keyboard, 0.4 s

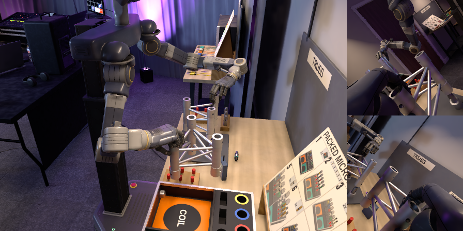R -7 566 782, 42 86 29, 72 -51 48, 30, tips 15 22 124, 24 68 125, 5 65 125, -10 43 56, -22 42 51. L 194 626 1249, -32 87 -37, 58 49 65, 31, tips 14 -21 124, 23 -67 125, 6 -66 125, -10 -42 56, -22 -42 51. Base. Camera 861, -1 49 87, 100 2 0

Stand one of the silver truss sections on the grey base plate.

R> x15 L> f4 j1 x14 thumb 1 0 0 middle 0 0 1
